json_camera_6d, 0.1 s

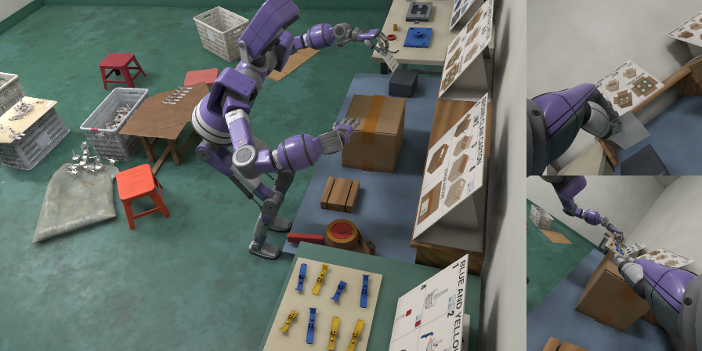R 297 -112 1737, 28 46 84, 35 -87 35, 30, tips 55 104 74, 27 143 97, 4 153 102, -17 145 98. L 550 -569 2140, 70 69 14, -48 32 82, 0, tips 15 -40 124, 21 -51 125, 3 -51 125, -12 -48 120. Base. Camera 1326, -14 -73 -67
{"right": {"position": [0.297, -0.112, 1.737], "rotation": [-0.894, -0.196, 0.403, 0.350, -0.867, 0.355], "gripper": 0.030, "thumb": [0.055, 0.104, 0.074], "index": [0.027, 0.143, 0.097], "middle": [0.004, 0.153, 0.102], "ring": [-0.017, 0.145, 0.098]}, "left": {"position": [0.550, -0.569, 2.140], "rotation": [-0.524, 0.645, -0.556, -0.479, 0.317, 0.819], "gripper": 0.000, "thumb": [0.015, -0.040, 0.124], "index": [0.021, -0.051, 0.125], "middle": [0.003, -0.051, 0.125], "ring": [-0.012, -0.048, 0.120]}, "base": [0.000, 0.000, 0.000]}

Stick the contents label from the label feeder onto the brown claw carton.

{"right": {"position": [0.297, -0.112, 1.736], "rotation": [-0.894, -0.196, 0.403, 0.350, -0.867, 0.354], "gripper": 0.030, "thumb": [0.055, 0.104, 0.075], "index": [0.027, 0.143, 0.097], "middle": [0.005, 0.153, 0.102], "ring": [-0.017, 0.145, 0.098]}, "left": {"position": [0.531, -0.562, 2.089], "rotation": [-0.626, 0.614, -0.480, -0.424, 0.248, 0.871], "gripper": 0.000, "thumb": [0.016, -0.054, 0.118], "index": [0.020, -0.043, 0.122], "middle": [0.004, -0.048, 0.123], "ring": [-0.012, -0.048, 0.120]}, "base": [0.000, 0.000, 0.000]}
